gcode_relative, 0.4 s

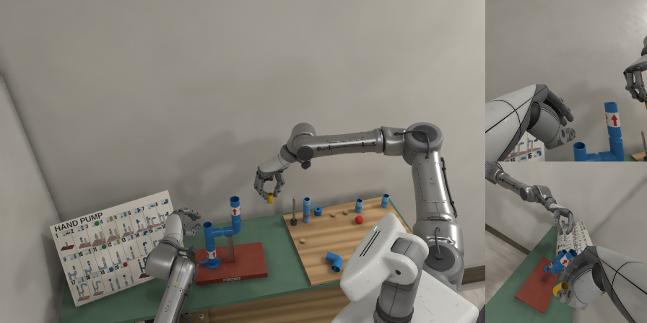R 684 -218 333, 0 0 -100, 56 83 0, 14, tips 16 36 135, 26 67 135, 7 67 136, -11 44 65. L 764 31 299, 26 -76 -59, -76 22 -61, 12, tips 16 -37 134, 26 -64 135, 6 -65 135, -11 -44 71. Base. Camera -209 504 1300, 67 -46 -58, -60 -80 -6

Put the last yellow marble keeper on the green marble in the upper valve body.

T1 G91 G1 X43.4 Y66.3 Z41.7 A0.1 B-0.2 C2.0 S0.6
T1 M100 (ring) 0.0 0.5 -0.9
T2 G91 G1 X0.0 Y0.3 Z0.0 A0.0 B0.0 C0.0 S12.1
